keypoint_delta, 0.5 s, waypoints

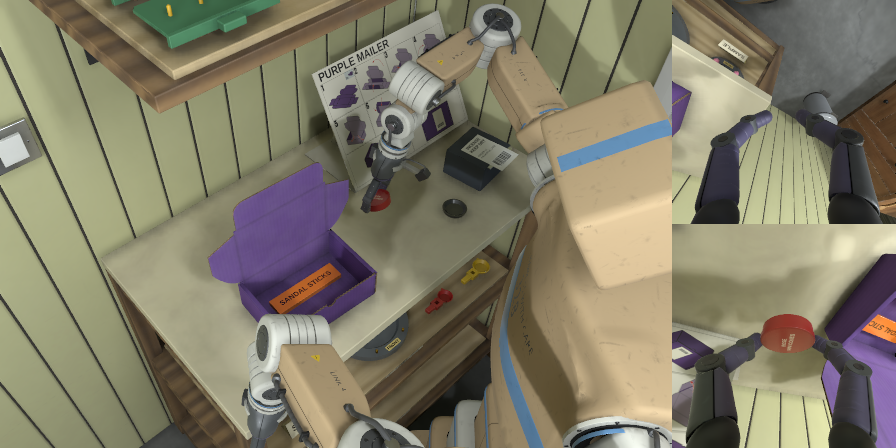R 83 935 933, -17 98 9, -51 -1 -86, 52, tips 0 -31 146, 0 38 146. L -119 939 415, -16 98 8, -18 5 -98, 27, tips 0 22 146, 0 -22 147. Base. Camera 1053, 0 74 67, 100 0 0

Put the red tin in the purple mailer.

R456495372511500487512502520t500517496i500475495 L500500500498501495500500504t500500500i500499500
